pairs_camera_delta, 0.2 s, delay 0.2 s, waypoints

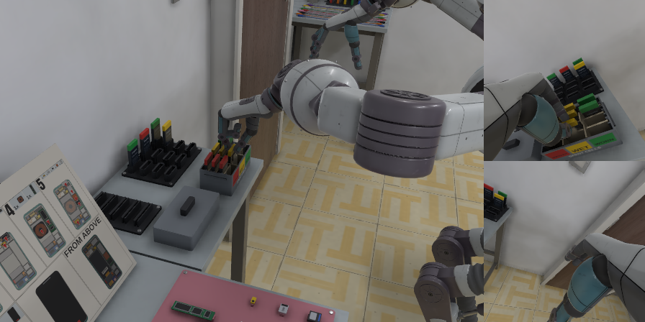R 279 -305 1442, -4 85 53, -83 -32 45, 119, tips 21 -14 152, 30 130 154, 6 130 155. L -24 -40 1261, -19 81 56, 97 25 -3, 0, tips 21 -45 153, 24 -70 155, 9 -55 79. Base. Camera 738, 4 -85 -53

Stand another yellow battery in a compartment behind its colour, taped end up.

R: position x=+0 y=+0 z=+0 | L: position x=+0 y=+5 z=+3 rotation rx=-0.6 ry=+0.5 rz=+0.2 thumb thumb_x=+1 thumb_y=-6 thumb_z=-2 index index_x=+1 index_y=+6 index_z=-2 middle middle_x=+0 middle_y=+0 middle_z=+0 | base forward=+0 left=+0 turn_left=+0.0
